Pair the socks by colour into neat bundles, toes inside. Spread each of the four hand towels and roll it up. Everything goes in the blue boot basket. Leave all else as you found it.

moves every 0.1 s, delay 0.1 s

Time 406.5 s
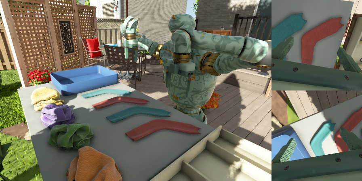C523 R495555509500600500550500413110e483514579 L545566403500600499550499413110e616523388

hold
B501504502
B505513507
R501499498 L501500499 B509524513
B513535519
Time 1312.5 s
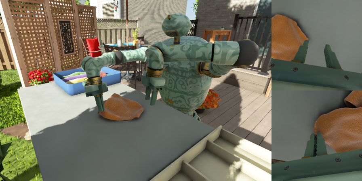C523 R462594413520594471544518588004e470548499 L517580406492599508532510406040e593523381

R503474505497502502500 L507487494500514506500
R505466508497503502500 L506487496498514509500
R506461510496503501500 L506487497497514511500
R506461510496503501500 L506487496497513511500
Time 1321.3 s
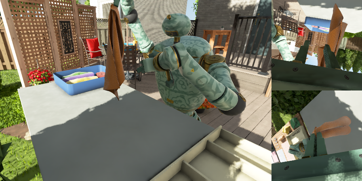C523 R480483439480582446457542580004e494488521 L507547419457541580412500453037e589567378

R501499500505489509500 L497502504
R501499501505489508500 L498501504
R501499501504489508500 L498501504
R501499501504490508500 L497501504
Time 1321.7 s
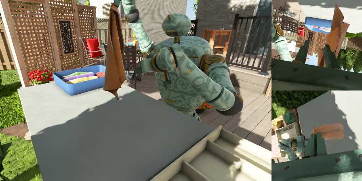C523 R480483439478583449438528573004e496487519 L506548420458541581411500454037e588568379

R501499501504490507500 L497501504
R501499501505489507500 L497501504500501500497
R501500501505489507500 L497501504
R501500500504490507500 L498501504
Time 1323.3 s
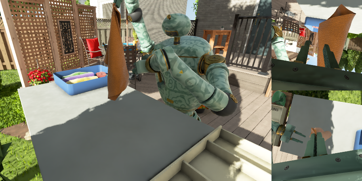C523 R481483439474585453411498546004e500486517 L502550424460541582410500456034e584569380

hold
R501499501
hold
hold
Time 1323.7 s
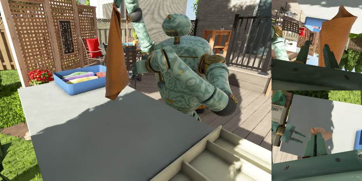C523 R481483439474585453411498546004e500486517 L502550424460541582410500456034e584569380

hold
hold
hold
hold
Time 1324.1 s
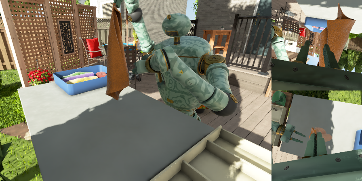C523 R481483439474585453411498546004e500486517 L502550424460541582410500456034e584569380

hold
hold
hold
hold
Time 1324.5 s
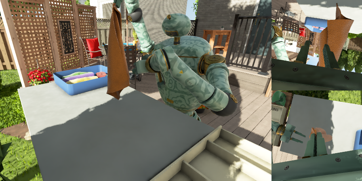C523 R481483439474585453411498546004e500486517 L502550424460541582410500456034e584569380

hold
hold
hold
hold
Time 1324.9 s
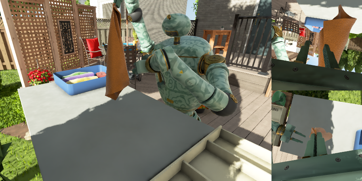C523 R481483439474585453411498546004e500486517 L502550424460541582410500456034e584569380

hold
hold
hold
hold
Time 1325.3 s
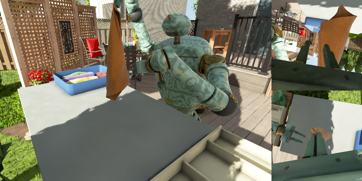C523 R481483439474585453411498546004e500486517 L502550424460541582410500456034e584569380

hold
hold
hold
hold
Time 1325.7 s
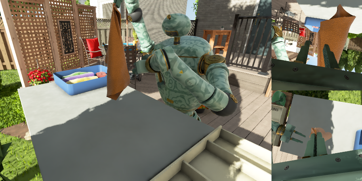C523 R481483439474585453411498546004e500486517 L502550424460541582410500456034e584569380

hold
hold
R501499501499505498500
R501499501497510495500
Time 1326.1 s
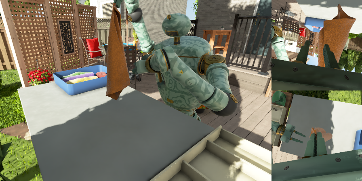C523 R481483439474585454412498547004e501486517 L502550424460541582410500456034e584569380

R501499500496512493500
R500499500496512493500
R500500501496512493500
R501499501496513493500
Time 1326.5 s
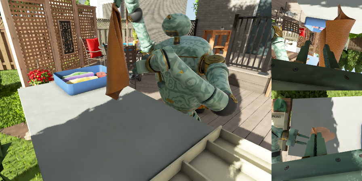C523 R481482439474585454422510561004e500486517 L502550424460541582410500456034e584569380

R501499501496513494500
R501499500496512494500
R500499501495512493500
R500499501496512493500
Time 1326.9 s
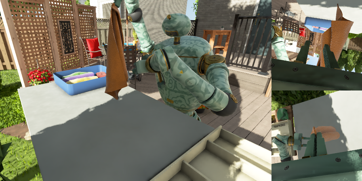C523 R481482439474584453436521574004e500486517 L502550424460541582410500456034e584569380

R500499501496512493500
R501499500496512494500
R501499501498507496500
R501499501499502499500
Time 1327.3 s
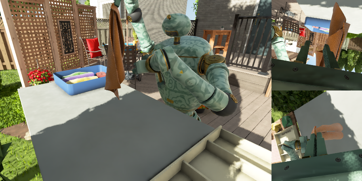C523 R480482439474584453453531582004e500486517 L502550424460541582410500456034e584569380

hold
hold
hold
hold
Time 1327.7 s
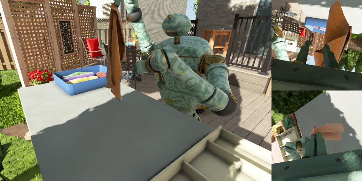C523 R481482439474584453453532582004e500486517 L502550424460541582410500456034e584569380

hold
hold
hold
hold
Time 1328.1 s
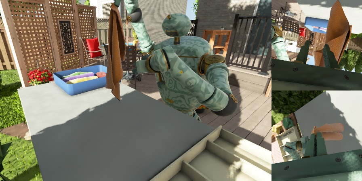C523 R481482439474584453453532582004e500486517 L502550424460541582410500456034e584569380

hold
hold
hold
hold
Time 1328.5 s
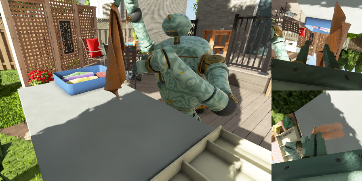C523 R481482439474584453453532582004e500486517 L502550424460541582410500456034e584569380

hold
hold
hold
hold
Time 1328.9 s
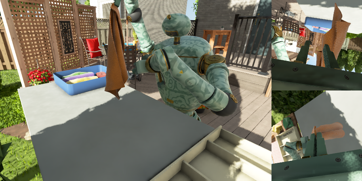C523 R481482439474584453453532582004e500486517 L502550424460541582410500456034e584569380

hold
hold
hold
hold
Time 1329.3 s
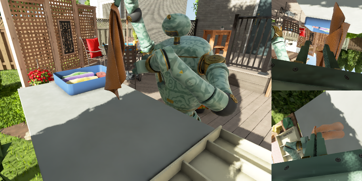C523 R481482439474584453453532582004e500486517 L502550424460541582410500456034e584569380

hold
hold
hold
hold
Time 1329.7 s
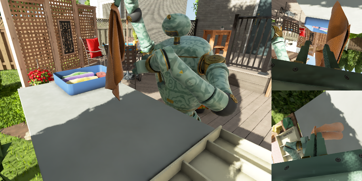C523 R481482439474584453453532582004e500486517 L502550424460541582410500456034e584569380

hold
hold
hold
hold
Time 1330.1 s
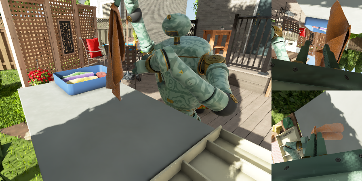C523 R481482439474584453453532582004e500486517 L502550424460541582410500456034e584569380

hold
hold
hold
hold
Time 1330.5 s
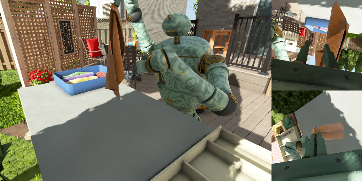C523 R481482439474584453453532582004e500486517 L502550424460541582410500456034e584569380

hold
hold
hold
hold
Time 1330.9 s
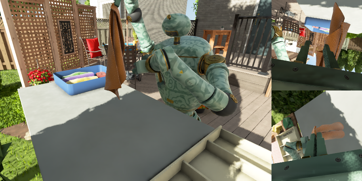C523 R481482439474584453453532582004e500486517 L502550424460541582410500456034e584569380

hold
hold
hold
hold
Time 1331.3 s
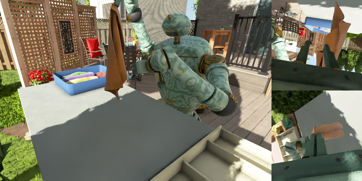C523 R481482439474584453453532582004e500486517 L502550424460541582410500456034e584569380

hold
hold
hold
hold
